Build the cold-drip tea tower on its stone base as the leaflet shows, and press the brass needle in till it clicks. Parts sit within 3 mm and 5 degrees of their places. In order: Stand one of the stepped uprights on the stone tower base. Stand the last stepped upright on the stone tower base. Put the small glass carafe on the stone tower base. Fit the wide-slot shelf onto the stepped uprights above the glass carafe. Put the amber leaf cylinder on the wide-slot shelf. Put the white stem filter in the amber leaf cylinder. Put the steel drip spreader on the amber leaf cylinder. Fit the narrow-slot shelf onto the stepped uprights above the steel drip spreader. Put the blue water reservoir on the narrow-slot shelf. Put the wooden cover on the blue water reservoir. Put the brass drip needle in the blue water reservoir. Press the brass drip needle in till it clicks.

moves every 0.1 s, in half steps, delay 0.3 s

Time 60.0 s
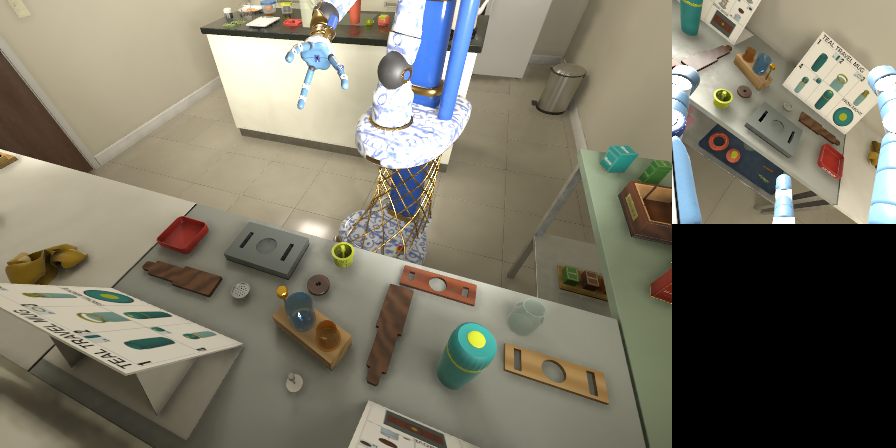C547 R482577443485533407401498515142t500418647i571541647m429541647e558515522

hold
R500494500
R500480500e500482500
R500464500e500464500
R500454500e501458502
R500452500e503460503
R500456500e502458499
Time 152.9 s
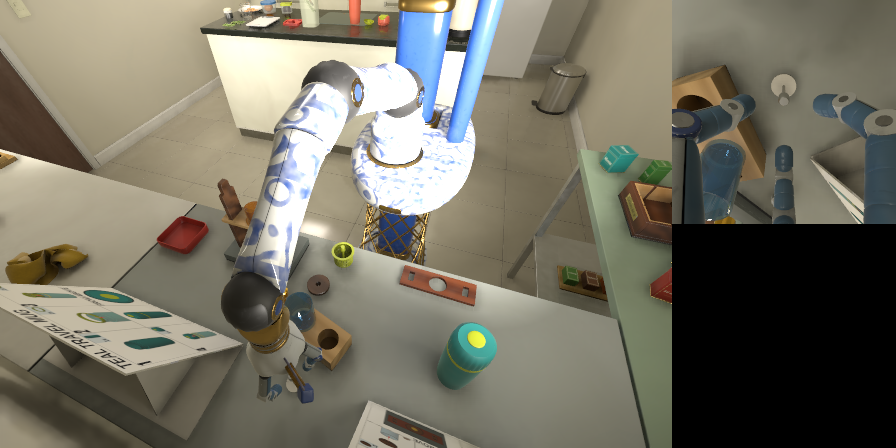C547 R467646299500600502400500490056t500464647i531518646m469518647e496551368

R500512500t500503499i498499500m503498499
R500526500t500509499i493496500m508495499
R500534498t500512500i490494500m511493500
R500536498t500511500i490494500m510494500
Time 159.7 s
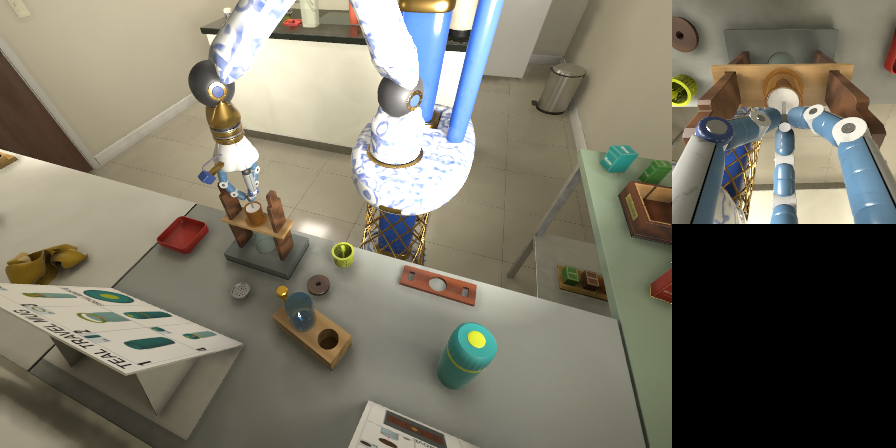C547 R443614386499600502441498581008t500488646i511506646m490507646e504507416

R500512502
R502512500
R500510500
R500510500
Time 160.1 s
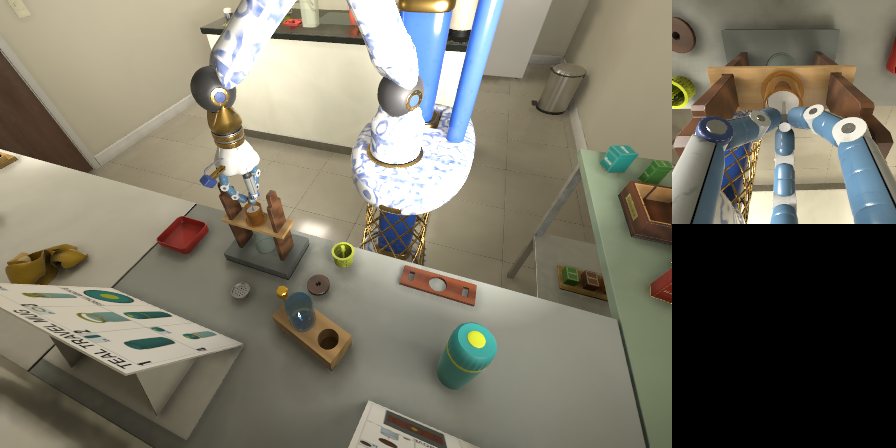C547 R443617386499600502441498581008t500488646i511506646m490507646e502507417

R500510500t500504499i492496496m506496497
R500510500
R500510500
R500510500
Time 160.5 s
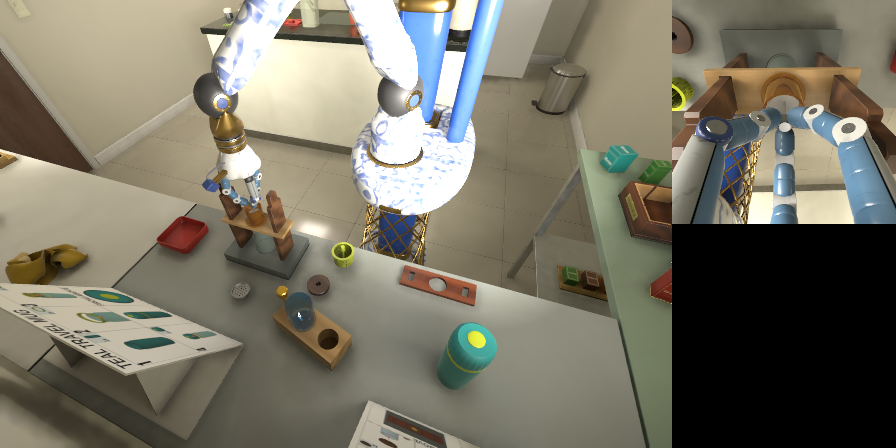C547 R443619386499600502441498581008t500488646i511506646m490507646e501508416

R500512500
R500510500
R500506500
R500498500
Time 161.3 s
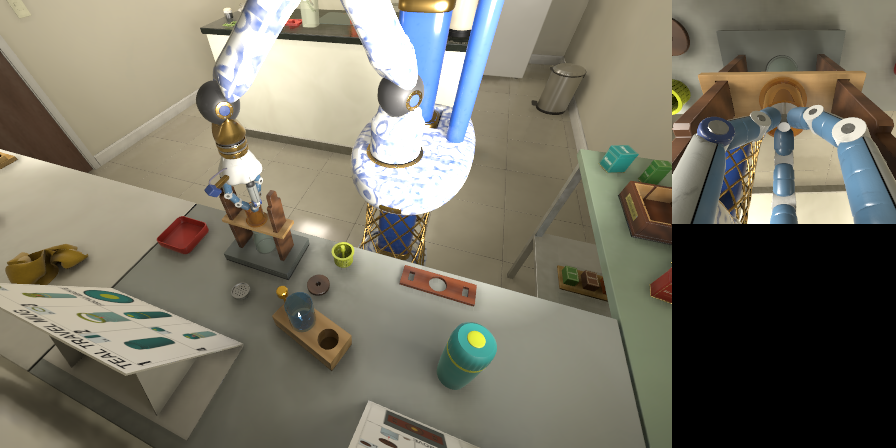C547 R443622386499600502441498581008t500488647i510506646m489506646e500509415

hold
Rt500502499i496498498m504499498
Rt500501500i499500500m501500500
Rt500499500i501500500m499500500
Rt500498500i502501500m498501500
Rt500497500m498501500
Rt500496500i503502500m497502500
Rt500496500i503502500m496502500
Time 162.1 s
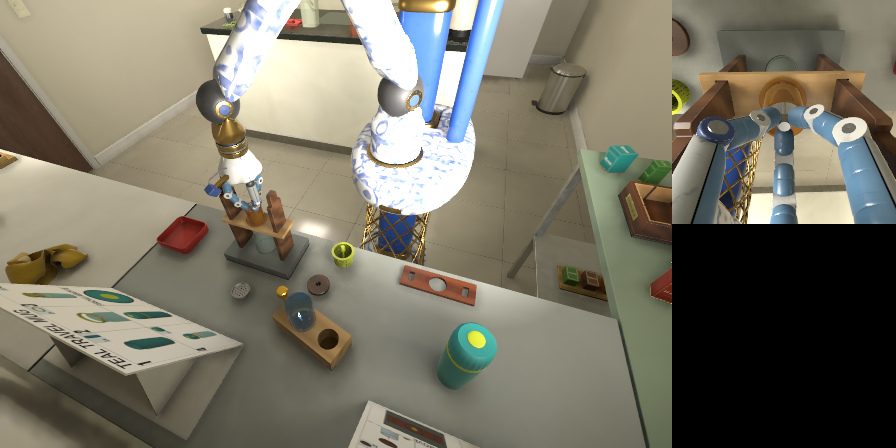C547 R443622386499600502441498581010t500487647i511507647m489507647e500509415

Rt500496500i503502500
Rt500496501i503502501m496502501
Rt500496501i503502501
Rt500496502i503502501
Ri503502501m496502502
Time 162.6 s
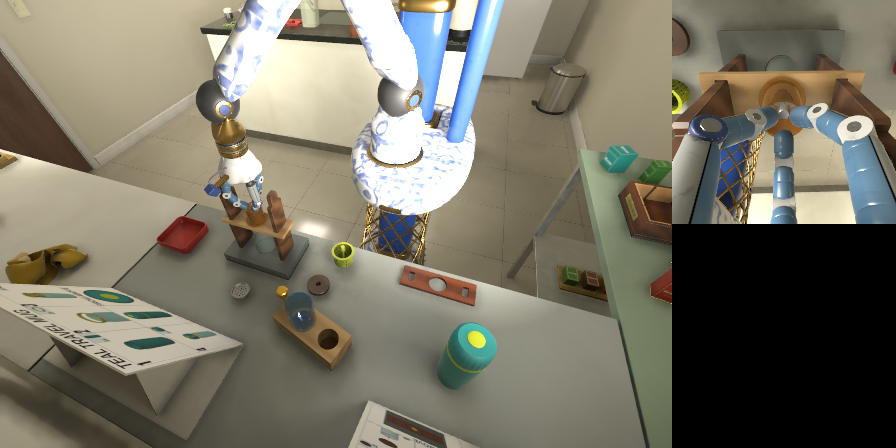C547 R443622386499600502441498581015t500485646i513508646m486508645e500509415

Rt500496502
hold
Rt500496502
Ri503502502m497503502
hold
Rt500495502
Rm496503502
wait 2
R500480500t500488502i508505502m491506502
R499460496498500500500t500481501i515509501m484510501
R493454481491502509500t500482499i515509500m485509500
R485464464484506518500t500487498i513507499m487507499
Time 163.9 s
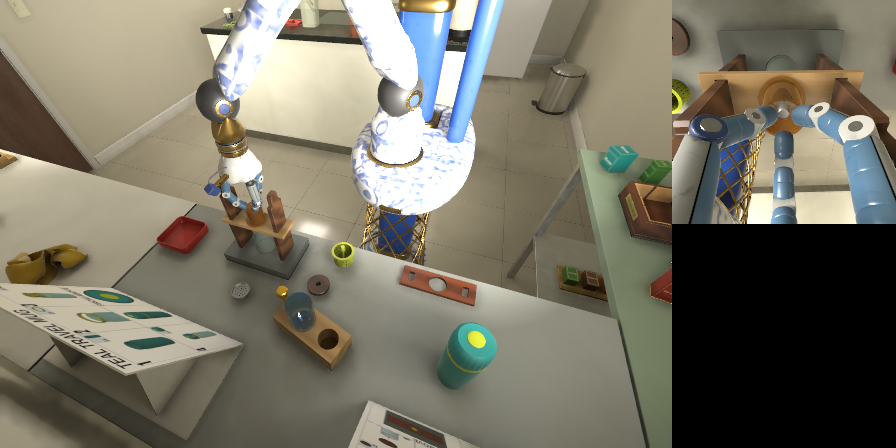C547 R443621387499600502441498581019t500483647i515509647m485509647e500509415

R477484441479508523500t500494499m494503499
R471504425478508527500i504502499
R469518422478508531500
R473528425481508533500
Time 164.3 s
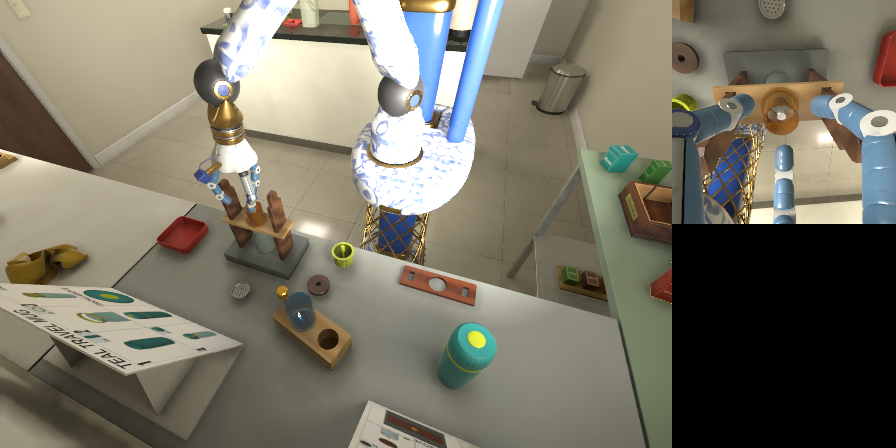C547 R440613381490599494443499582058t500462647i531518647m468519647e505506417

R478536434485508536500
R484548444493508537500
R491560453503510534500
R497568462510514531500
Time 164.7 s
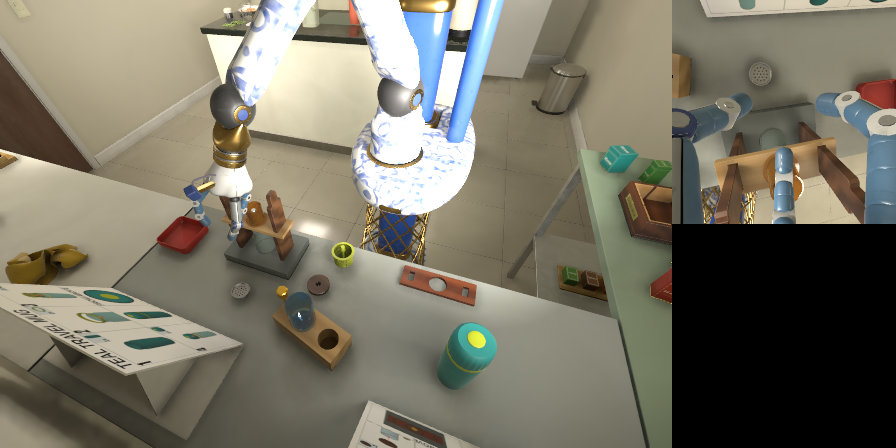C547 R434616366470594483448499585061t500461647i533519646m467519647e506507412

R502574473516518530500
R509578480518522528500
R515580490518522526500
R514576498515520522500
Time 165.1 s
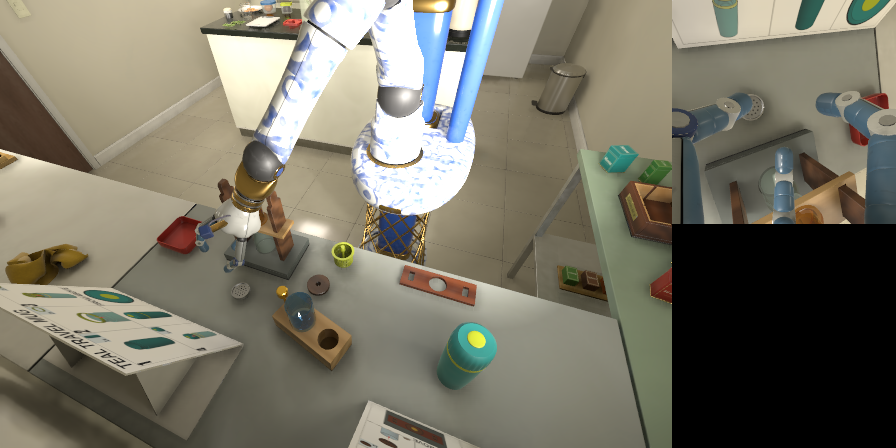C547 R430631355445583490459484590061t500461647i534519646m467519647e514517387

R505564503508516515500
R497550505505510509500
R494528503
R498510502
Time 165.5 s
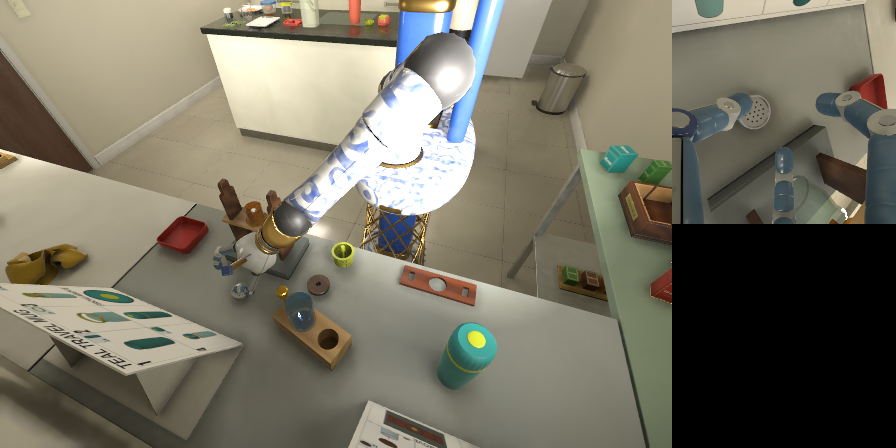C547 R432647354433574509477468592061t500461647i534519646m467519647e533543360

hold
hold
R494514499
R490528499
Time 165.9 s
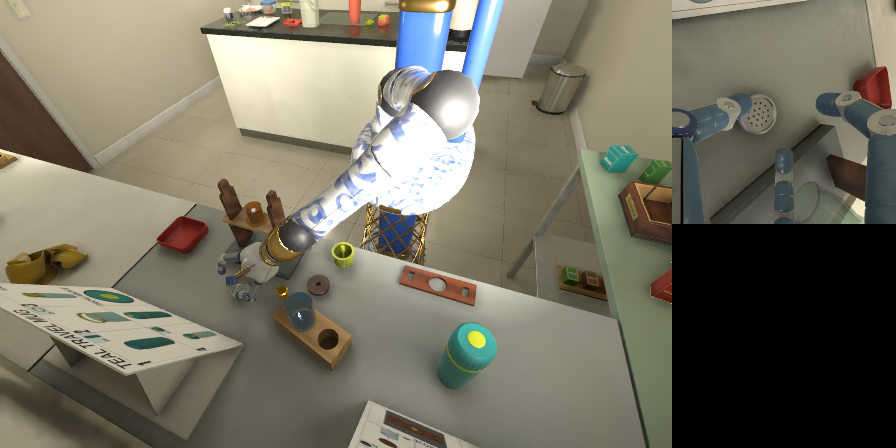C547 R431652355431571512480466592061t500461647i534519646m467519647e536553356

R486536500
R486536502
R488532502
R490526501
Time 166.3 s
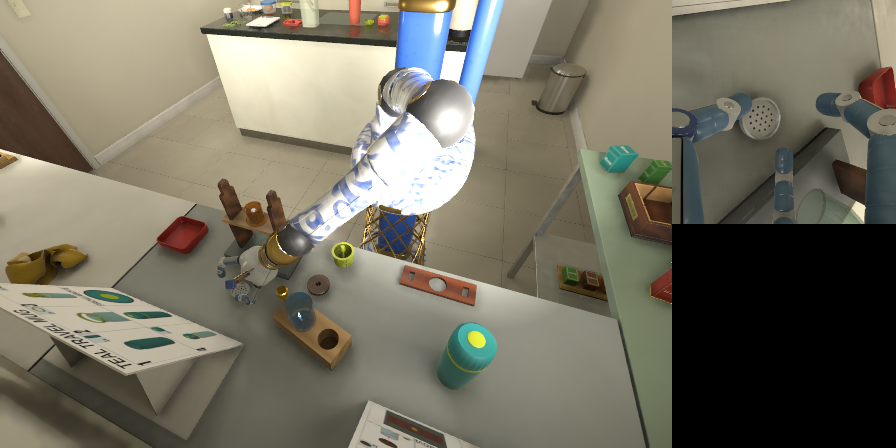C547 R430656355431571512480466592061t500461647i534519646m467519647e534556355

R494514501
hold
hold
R500500500
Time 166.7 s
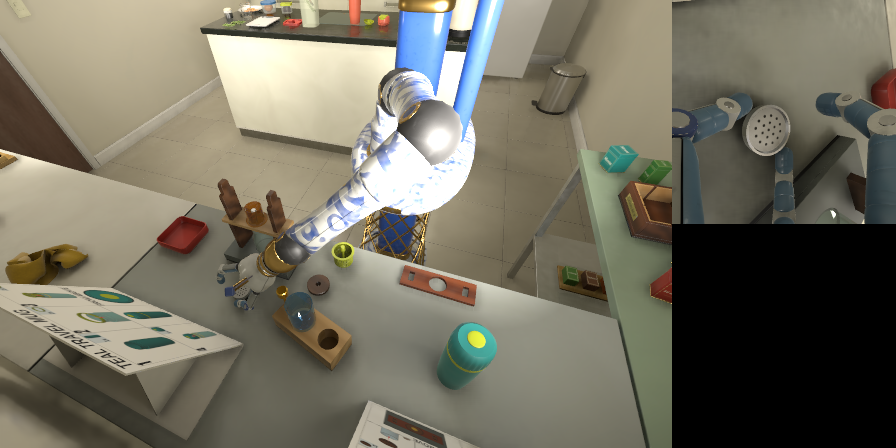C547 R427662355431571512480466592061t500461647i534519646m467519647e531562353

Rt500503500i498499500m502499500
Rt500509500i493496500m507496500
Rt500512500i490494500m510494500
Rt500502500i498499500m502499500
Rt500502498i497498499m504496498
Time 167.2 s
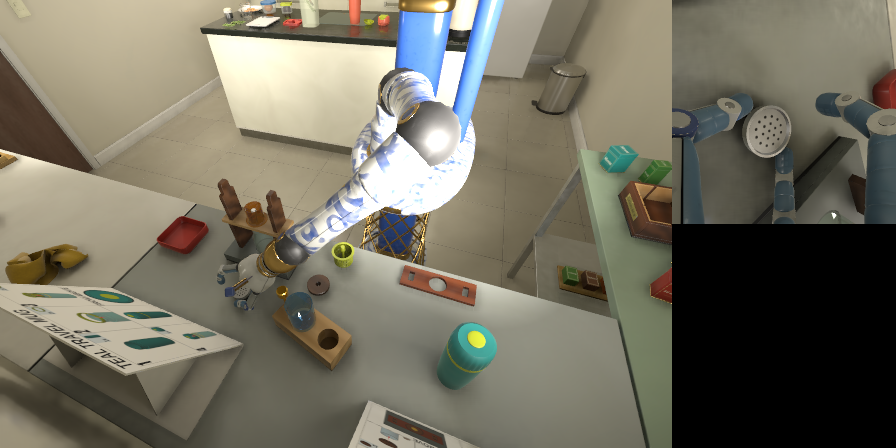C547 R427662355431571512480466592059t500463647i533519646m468519646e531563353

hold
Rt500507498i495497499m507494498
R500496500m506494499
R500480500
